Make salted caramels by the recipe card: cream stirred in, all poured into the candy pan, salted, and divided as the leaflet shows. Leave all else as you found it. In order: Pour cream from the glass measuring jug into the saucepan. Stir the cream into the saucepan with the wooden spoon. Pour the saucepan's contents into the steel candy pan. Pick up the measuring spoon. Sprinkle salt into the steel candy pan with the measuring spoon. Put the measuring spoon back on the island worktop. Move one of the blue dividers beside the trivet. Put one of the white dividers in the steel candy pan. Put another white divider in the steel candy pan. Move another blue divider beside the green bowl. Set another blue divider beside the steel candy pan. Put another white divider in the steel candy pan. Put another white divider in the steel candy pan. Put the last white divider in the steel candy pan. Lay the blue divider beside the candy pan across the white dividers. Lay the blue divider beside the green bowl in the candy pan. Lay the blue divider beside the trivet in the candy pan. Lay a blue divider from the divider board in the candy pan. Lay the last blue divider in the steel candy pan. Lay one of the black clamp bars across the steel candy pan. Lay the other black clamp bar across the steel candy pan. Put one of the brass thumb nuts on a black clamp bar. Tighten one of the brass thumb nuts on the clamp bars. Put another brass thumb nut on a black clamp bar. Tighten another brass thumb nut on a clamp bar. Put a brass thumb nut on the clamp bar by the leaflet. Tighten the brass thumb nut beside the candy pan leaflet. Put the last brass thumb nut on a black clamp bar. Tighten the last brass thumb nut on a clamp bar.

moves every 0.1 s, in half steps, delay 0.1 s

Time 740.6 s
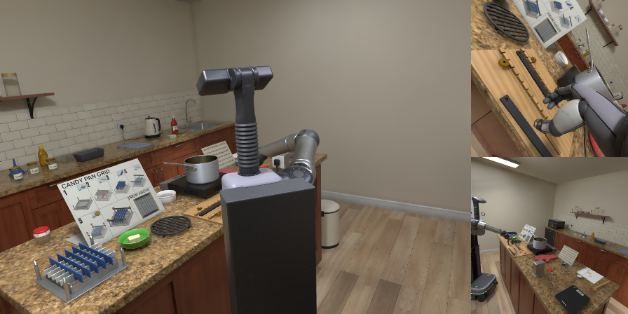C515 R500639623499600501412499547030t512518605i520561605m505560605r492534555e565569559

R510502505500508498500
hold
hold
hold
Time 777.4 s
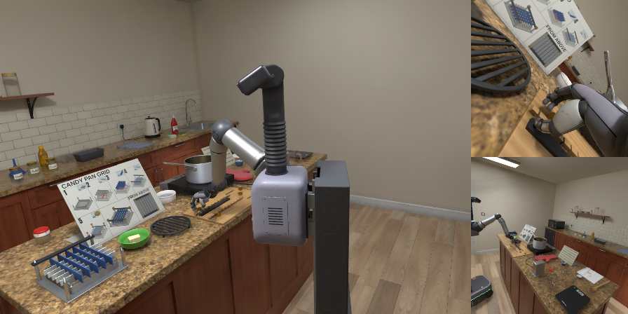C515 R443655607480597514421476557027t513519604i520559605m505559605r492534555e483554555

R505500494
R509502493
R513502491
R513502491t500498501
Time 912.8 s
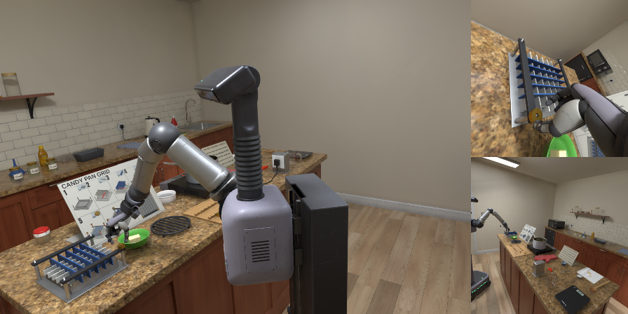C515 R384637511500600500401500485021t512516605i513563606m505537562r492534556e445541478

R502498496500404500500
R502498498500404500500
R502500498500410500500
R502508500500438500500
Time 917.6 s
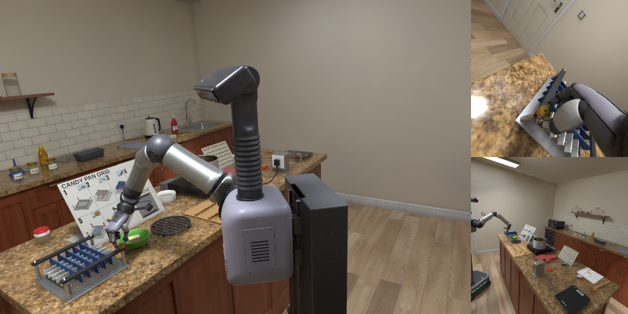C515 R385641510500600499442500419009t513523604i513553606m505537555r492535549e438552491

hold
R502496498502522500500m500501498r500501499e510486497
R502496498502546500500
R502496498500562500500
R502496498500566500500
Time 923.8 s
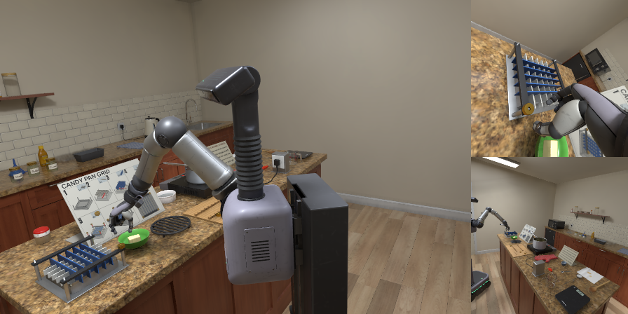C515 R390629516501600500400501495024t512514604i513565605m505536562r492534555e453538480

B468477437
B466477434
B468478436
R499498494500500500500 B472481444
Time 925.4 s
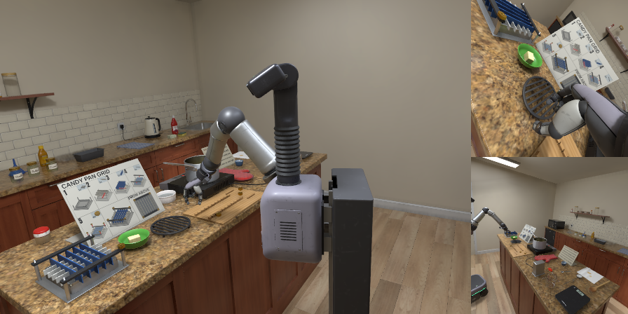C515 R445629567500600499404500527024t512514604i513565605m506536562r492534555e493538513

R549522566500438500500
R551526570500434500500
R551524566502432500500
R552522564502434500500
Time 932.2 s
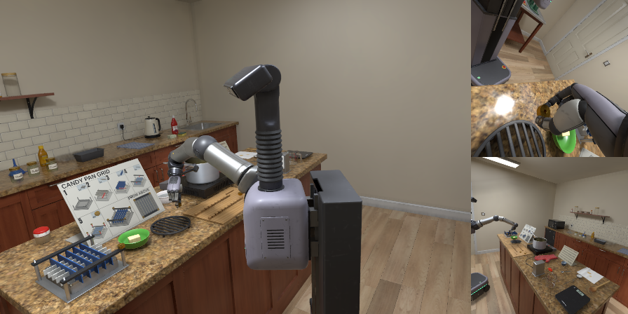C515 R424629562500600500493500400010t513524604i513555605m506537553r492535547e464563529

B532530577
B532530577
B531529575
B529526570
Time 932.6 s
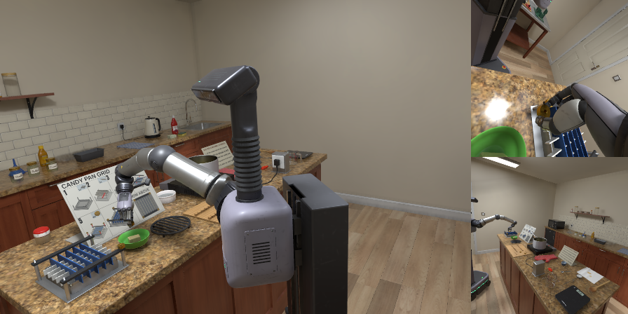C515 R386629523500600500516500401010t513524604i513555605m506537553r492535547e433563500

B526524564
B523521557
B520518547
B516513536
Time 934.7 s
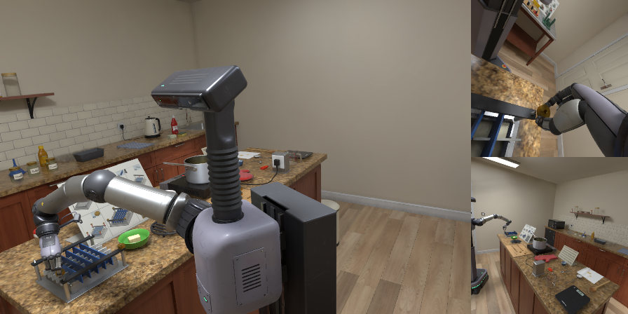C515 R354636467500600499542499409010t513524604i513555605m506537553r492535547e403567458

R508504503498502500500
R508504503
R508506503
R506506501
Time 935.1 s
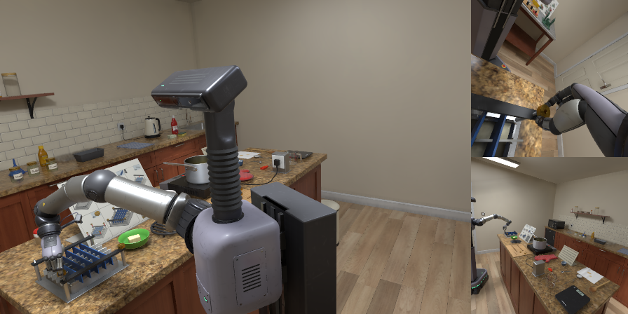C515 R355637468500600498542498409010t513524604i513555605m506537553r492535547e403568458

R504506498
R502506498
R502506498
R502506498
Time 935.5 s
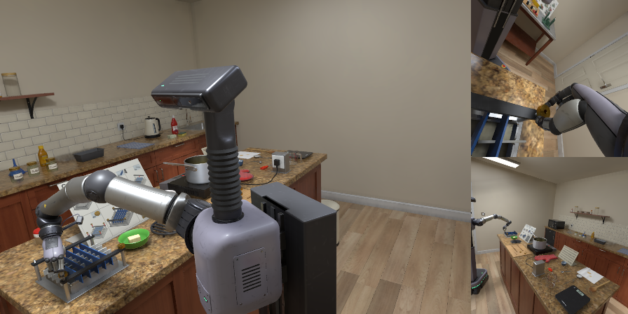C515 R355639468501600498542498409010t513524604i513555605m506537553r492535547e403568458

R502506498
R502508498
R502506498
hold
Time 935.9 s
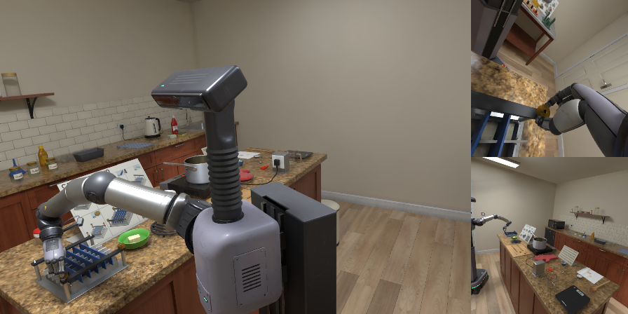C515 R355640468501600498542498409010t513523604i513554605m506537553r492535547e403569458

hold
R502502498500534500500t500516496i502483494r500501500
R500502498500566500500t500517495
R500500498500588502500i503482493e527440507
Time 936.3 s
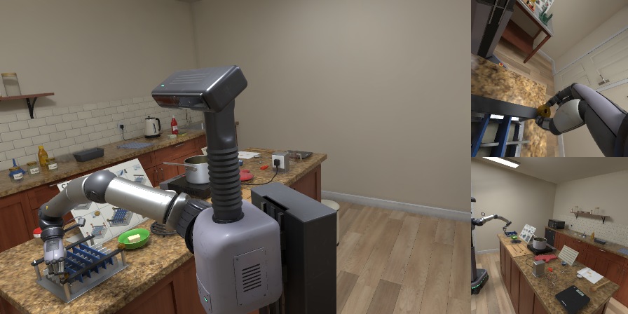C515 R355641468500600498532498405010t513523604i513554605m506537553r492536547e403568458

R500502498500594502500i503483494
R500502498500596500500
R500502498500596500500
R498500498500596500500
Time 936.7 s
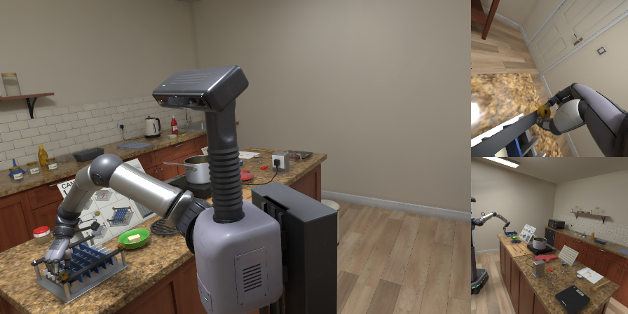C515 R355641468498600498475498403010t512523604i513553605m506537553r492536547e408557458

R498500498500596500500e530450479
R498500498500596500500
R498502500500594500500
R500502500500594500500t503518495
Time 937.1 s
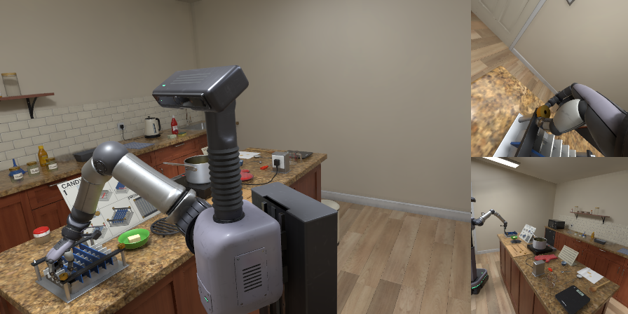C515 R355641468497600499425498434010t512522604i513553605m506537553r492536547e414548454

R500502500500596500500
R500500500500596500500
R500502500500596500500
R500502498500594500500
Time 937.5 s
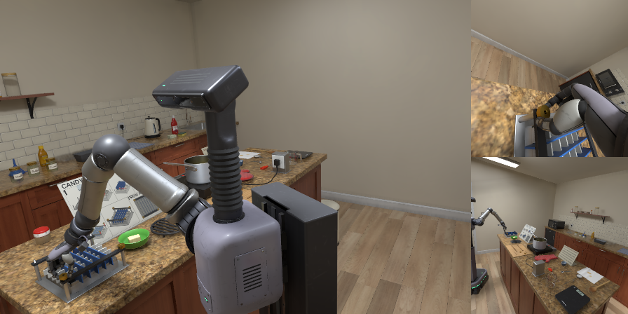C515 R355641468497600501401497487010t512522604i513553605m506537553r492536547e418542447

R500502498500594500500
R500502498500594500500
R500500498502596500500
R500502500502596500500t503519494
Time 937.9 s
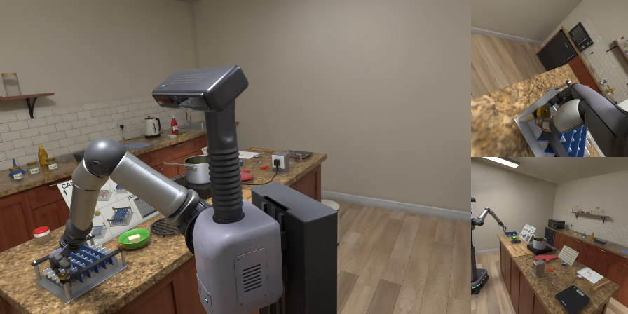C515 R355641468498600502410498544010t512522604i513553605m506537553r492536547e419542434

R500502498500596500500
R500500498500594500500e487526472
R500502500500594500500
R498500500502594500500
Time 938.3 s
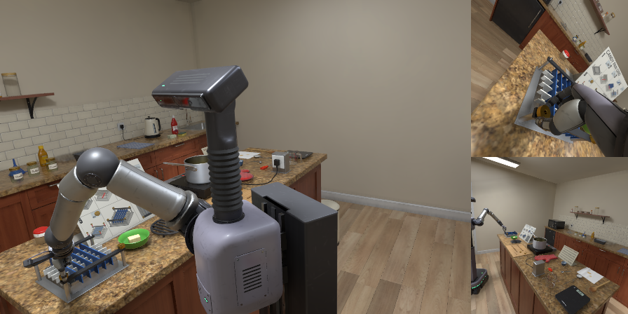C515 R355641468500600502450498587010t512523604i513553605m506537553r492536547e418546425

R500500498502596500500e468540497
R500502498500596500500
R500502500500590500500
R500502498500562500500
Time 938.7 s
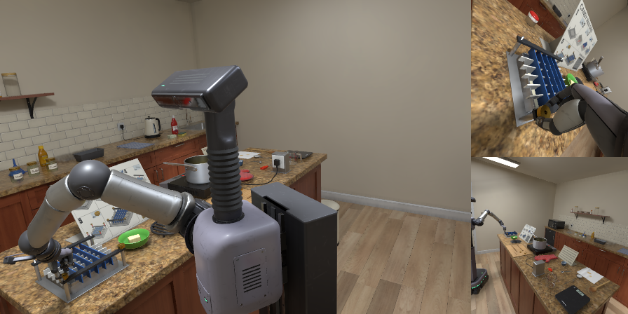C515 R356641468501600502507498600010t512523604i513553605m506537553r492536547e413552424

hold
hold
R500500500
hold
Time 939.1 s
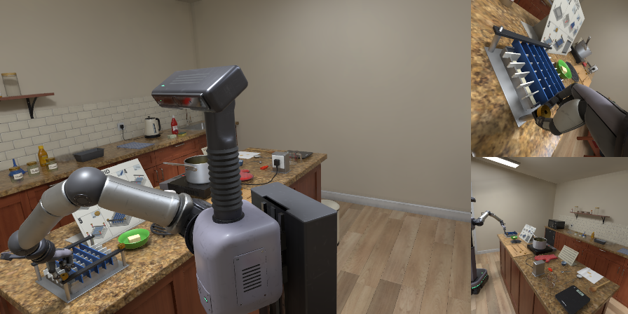C515 R356641468502600502527497596010t512523604i513553605m506537553r492536547e410556425

Rt503514496i502488496
Rt501505499i501496499
Rt500499500i500501500
Rt500498500i500502500
Rt500497500i500503500
Rt500496500i500504500
Rt501494500i500506500m500499504r500499504
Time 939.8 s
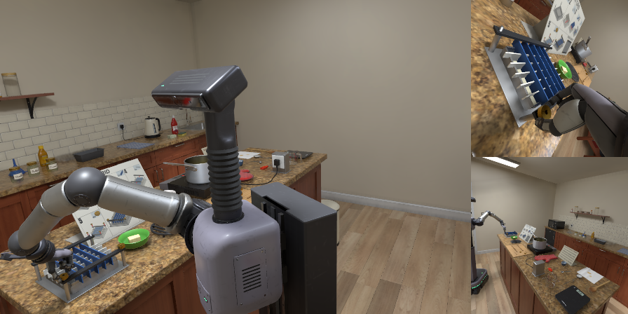C515 R355641468502600502527498596014t512520604i513556605m506537553r492536547e410557425

Rt501496500m500498506r500498505
Ri499504500m500499507r500498506
Rm500500505r500499504
R502498498500494500500m500501504r500500503
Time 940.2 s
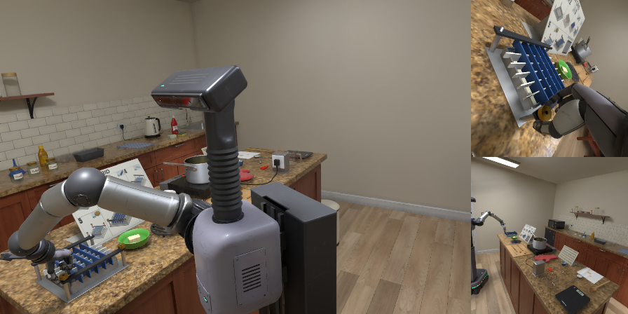C515 R355641468502600502527497596021t513516604i513562605m506536558r492534552e410557425

R500498498500462500500
R500496500502424500500r500500501
R502494498502400500500
R504494498502390500500
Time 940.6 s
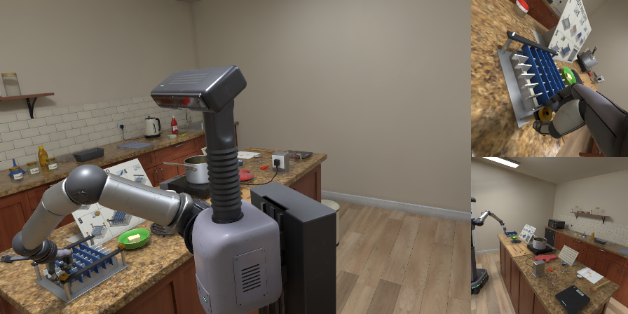C515 R355641469502600503506497600022t513515604i512563605m506537562r492534555e412554424

R502494498500388500500
R500496498500388500500
R500496498500390500500
R502496496500390500500
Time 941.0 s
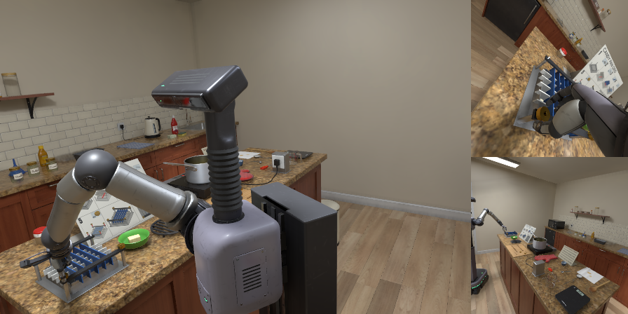C515 R355640469500600504441497581022t513515604i512563605m506537562r492534555e418546424

R502494496500390500500e504476575
R502496496498388500500e504478599
R500496496498388498500
R500498498500388500500e502500613
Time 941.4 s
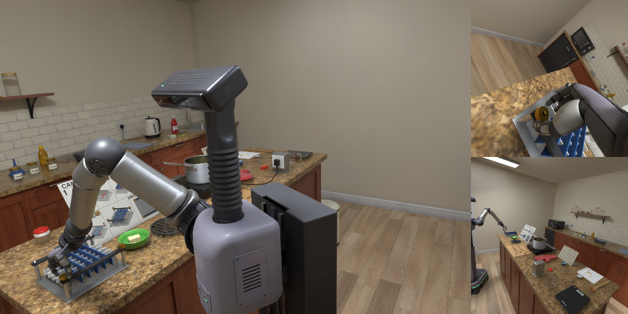C515 R355640468498600504403497524022t513515604i512563605m506537562r492534555e420541436

R500496498500390500500
R502498498500390498500
R504498496500390496500
R504500498500388496500
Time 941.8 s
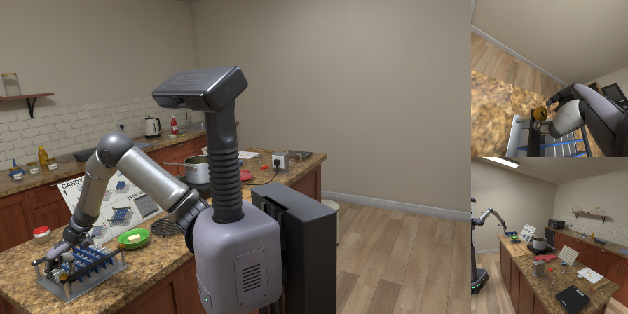C515 R354640468497600502410498456022t513515604i512563605m506537562r492534555e419543453

R504500498500388498500
R504500500500388498500e462560532
R504498498500390498500
R504498498502390496500
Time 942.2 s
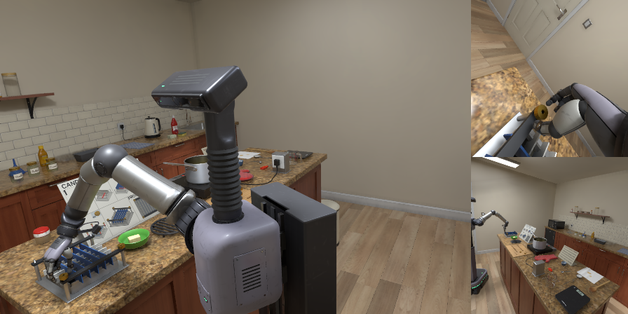C515 R355640468498600500460499408022t513515604i512563605m506537562r492534555e412552458

R504498498502390496500
R504498498500396496500
R504498498500430498500
R502498498500466498500
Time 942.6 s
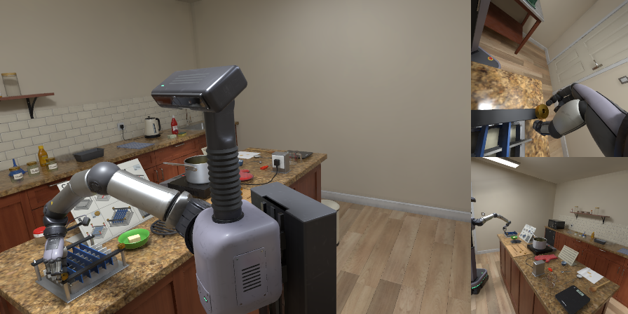C515 R355640468500600501527501404022t513515604i512563605m506537562r492534555e405564459

hold
hold
hold
Rt500504500i500496500
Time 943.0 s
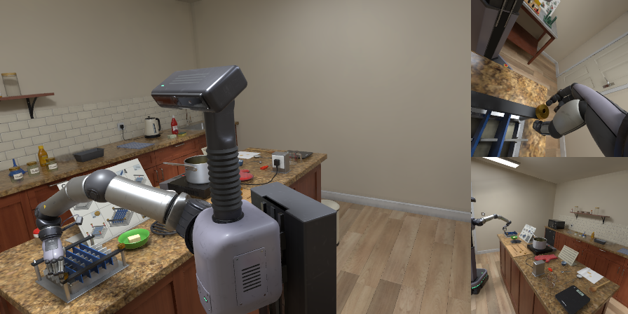C515 R355640468500600501542500409022t513515604i512563605m506537562r492534555e404568459

Rt500505500
Ri501495500
Rt500504500i501495500
Rt500503500i500496500
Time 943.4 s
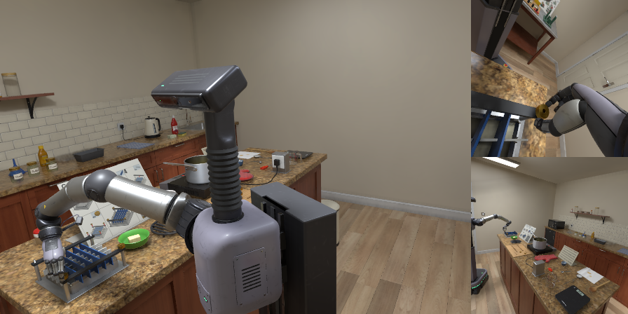C515 R355640468500600501541500409015t513520604i513559605m506537562r492534555e404568459

Rt500503500i500496500
Rt500503500i500501500
Rt500504500
Rt500502500i500496499
Rt500506498i501490498m500500498r500500499
Rt500507498i501490498m500500497r500500497
Ri501491498
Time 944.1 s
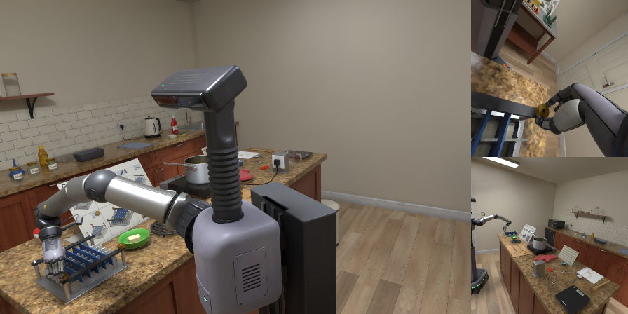C515 R355640468500600501541500409011t513524604i513557605m506537562r492534555e404568459

R504498500500504500500t501508498m500500497
R502498500500532502500r500500498e513478513
R502498500500564502500m500500497r500500498
R504498498500586502500
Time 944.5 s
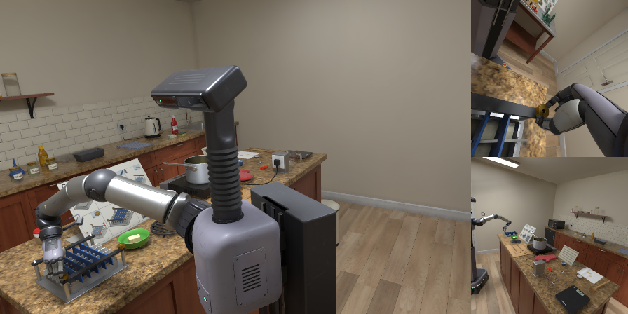C515 R355640468500600501536501407010t513524604i513556605m506537558r492534552e404566459

R504498498500592500500t501507498m500500497r500500498
R504498498500594500500i501491498r500500498
R502498498500594500500t503510497i502490497m500500498r500501498e531444491
R502498498500594500500t503513497i502489497m500501498r500501498
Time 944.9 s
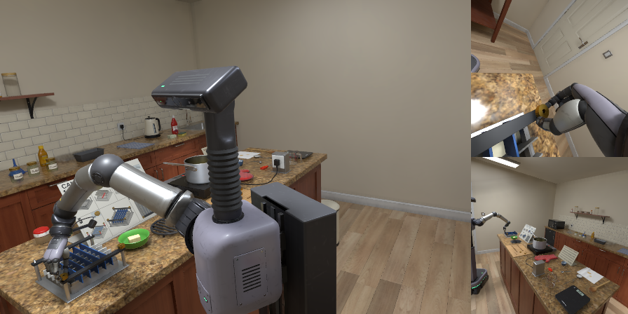C515 R355640468500600500482500402010t511523604i513555605m506537555r492534549e409556459

R502498498500594500500t504515496i502488496
R504498498500594500500t504517495i502486495r500501499
R504498496500594500500t504518494i502484494e531458471
R502498496500594500500i502485495r500501499
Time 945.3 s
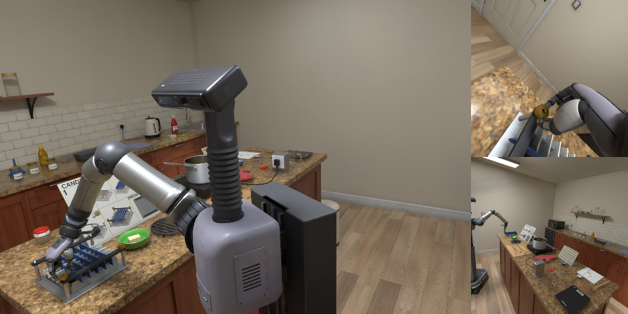C515 R355640468500600500430500429009t511524604i513554605m506538553r492535547e415547456

R502496496500594500500
R502496496500594500500
R503498494502594500500
R501498494502594500500
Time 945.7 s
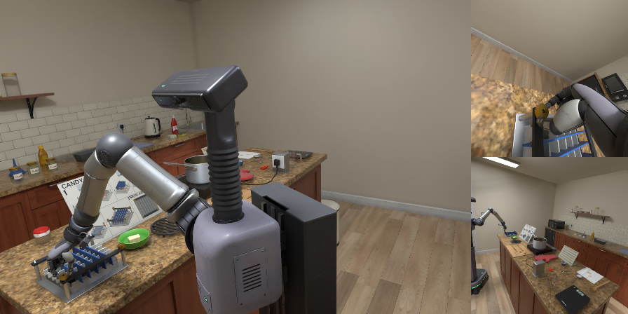C515 R355640469500600500402500480009t511524604i513554605m506538553r492536547e419541449

R501498494502594500500
R501498494500594500500
R499498494500594502500
R499498494500594502500
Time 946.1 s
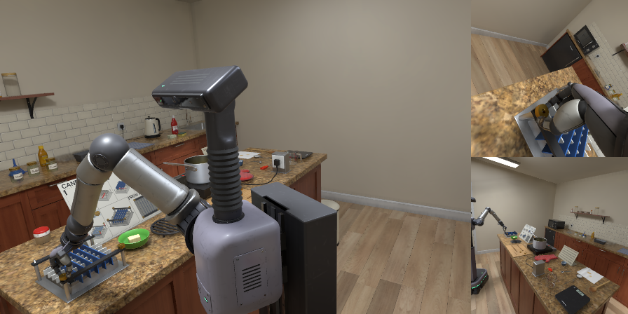C515 R356640469501600500408501538009t511524604i513554605m506538553r492536547e420540437

R497498494502594500500
R496498496502594500500t505517495
R496498496500592500500e477526486
R496498496500592500500
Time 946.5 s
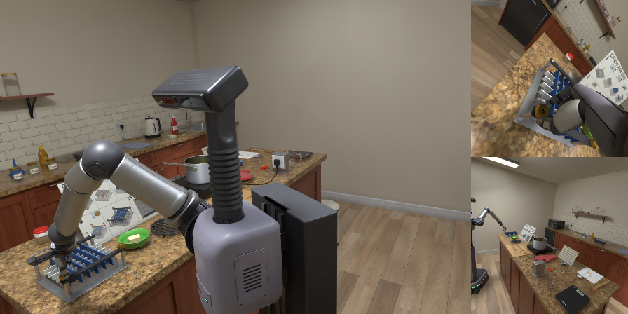C515 R356640469500600500445500583009t511524604i513554605m506538553r492536547e419543430

R496498496500594500500
R494498495500594500500e464544500
R494498495500588502500t505519494
R494498495500560502500
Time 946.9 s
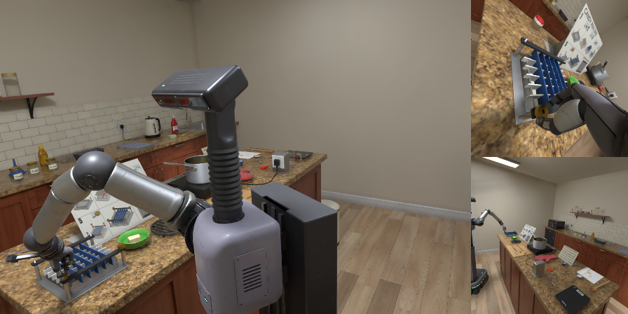C515 R356640468501600500500500600009t512524604i513553605m506538553r492536547e414549428

R496498498502530500500
hold
hold
R496498500500498502500
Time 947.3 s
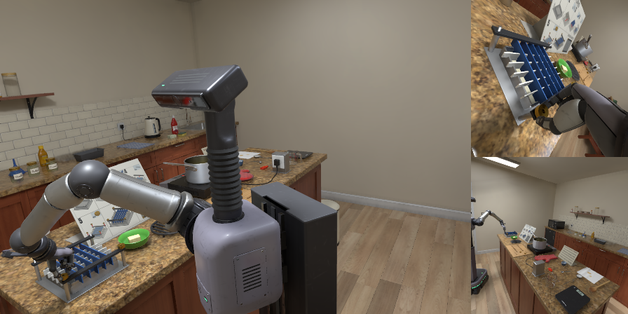C515 R356640468501600500528499596009t512524604i513554605m506538553r492536547e411553429

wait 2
Rt504514496i502489497
Rt501505499i500496499
Rt500499500i500501500
Rt500498500i500502500
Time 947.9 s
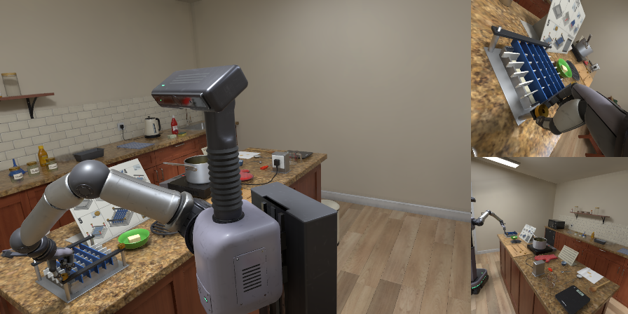C515 R356640468500600500527500596010t512524604i513554605m506538553r492536547e411553429

Rt501497500i500503500
Rt501496500i500503500
Rt501493500i500506500m500499504r500499504
R500498498t501495500m500500505
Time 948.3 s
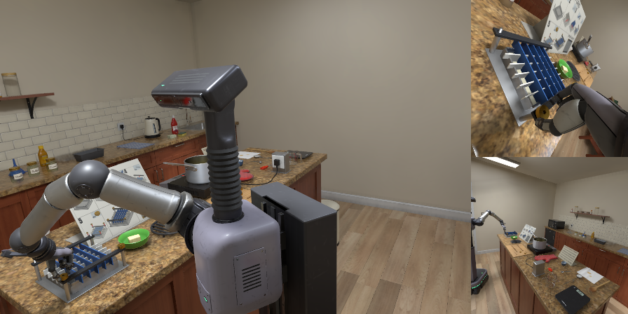C515 R356640468500600500527500596015t512520604i512558605m506538553r492536547e411553429

Rm499500505r500499504
Rm499500505r500499505
R502498498500494500500m500499504
R502498500500462500500m500499503r500499503
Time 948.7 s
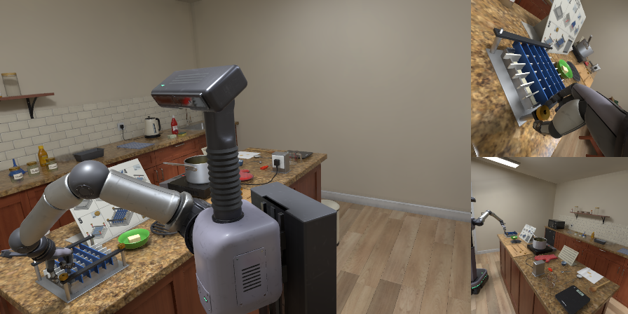C515 R355640468500600500527500596022t513515604i512563605m505537559r492535552e411554429

R502498500500424500500m500500502r500500502e530460499
R504496498500398500500r500500501
R504496496500390500500
R504498496500390500500
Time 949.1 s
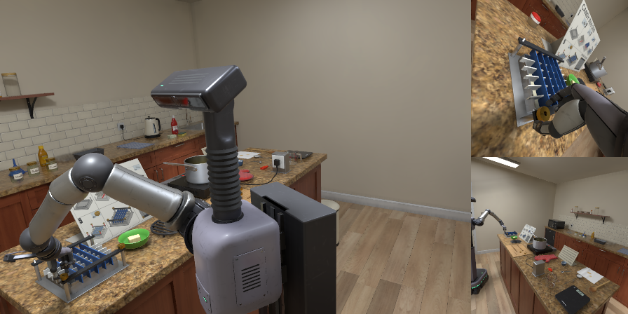C515 R355640468500600500489500599022t513515604i512563605m505536562r492534555e415548429

R502498498500390500500
R502498498500388500500
R502498498500388500500
R502498496498388502500e504486559
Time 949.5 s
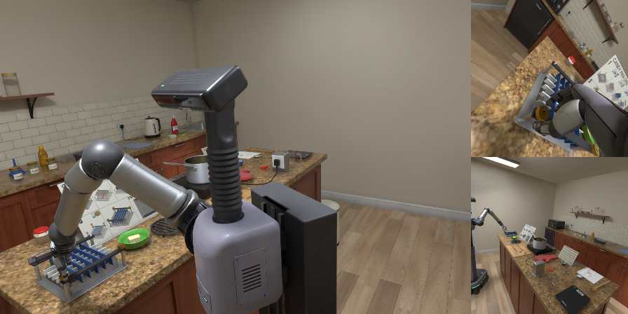C515 R355640468501600501428500569022t513515604i513563605m505537562r492534555e420542431

R502498496498390502500
R500498496498390500500e502496597
R500498498500390500500
R502500498500388500500
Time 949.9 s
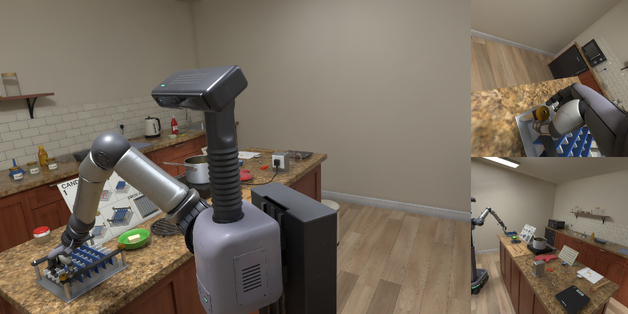C515 R355640468500600501400500507022t513515604i513563605m505537562r492534555e420540444

R504500498500388500500
R504500498500388498500
R504498498500390498500
R504500498498390498500e464554536
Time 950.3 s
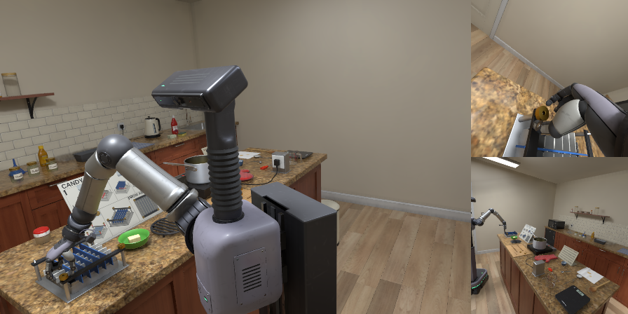C515 R355640468500600501419500441022t513515604i513563605m505537562r492534555e417544455

R502500498498390500500
R502498500498390500500
R502498498500390500500
R504498498500390498500
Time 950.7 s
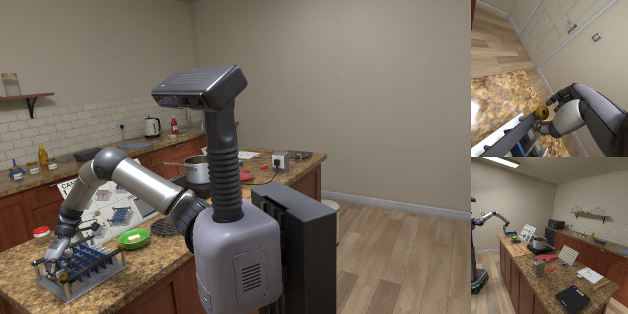C515 R355640468500600500476500403022t513515604i513563605m505537562r492534555e410555460

R502498498500396498500e468572501
R502498498500428500500
hold
hold
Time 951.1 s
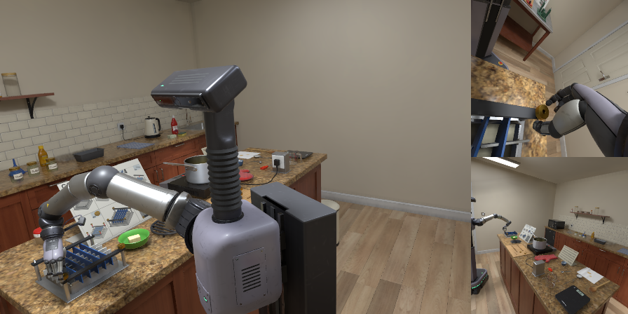C515 R355640468500600500538500407022t513515604i513563605m505537562r492534555e405566460

hold
R502498498500500500500
hold
R502498498
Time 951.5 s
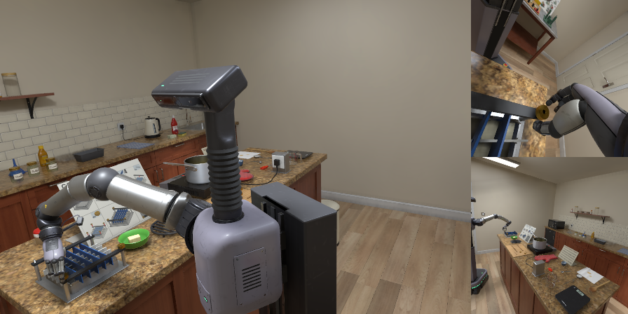C515 R355640468500600500541500409022t513515604i513563605m505537562r492534555e404567460

Rt500504500i500496500
Rt500505500i500495500
Ri500495500
Rt500504500i500495500
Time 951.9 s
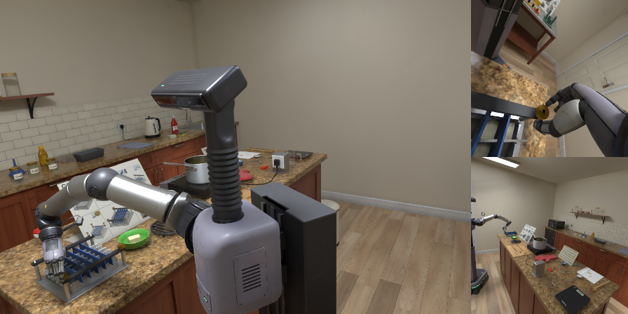C515 R355640468500600500542500409018t513518604i513560605m505537562r492534555e404567460

Rt500504500i500495500
Ri500495500
Rt500501500
Rt500506499i501493498m500500499
